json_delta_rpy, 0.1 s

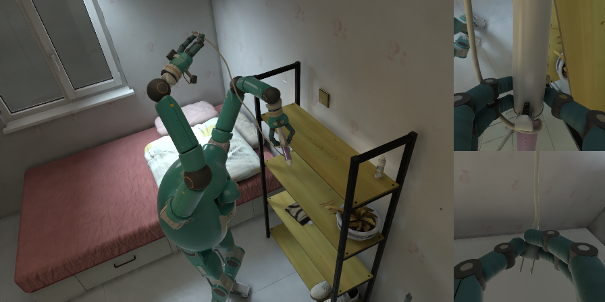R 123 28 1829, 20 93 31, -87 32 -38, 6, tips 0 -13 146, 12 3 143, -12 17 147. L 348 224 1281, 21 -5 -98, 90 39 17, 27, tips 0 22 145, 12 -22 146, -12 -22 146. Camera 654 -923 2219, -36 69 -63, 92 36 -13

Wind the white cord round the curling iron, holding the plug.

{"right": {"position": {"x": 14.8, "y": 1.3, "z": 4.1}, "rotation": {"roll": 0.8, "pitch": 0.7, "yaw": -0.8}, "grip": 0.00, "thumb": {"thumb_x": 0.0, "thumb_y": 2.0, "thumb_z": -2.0}, "index": {"index_x": 0.0, "index_y": -2.1, "index_z": -1.0}, "middle": {"middle_x": 0.0, "middle_y": -2.0, "middle_z": -1.9}}, "left": {"position": {"x": -4.3, "y": -3.7, "z": -2.4}, "rotation": {"roll": 1.8, "pitch": -0.2, "yaw": -6.6}, "grip": 0.10}}
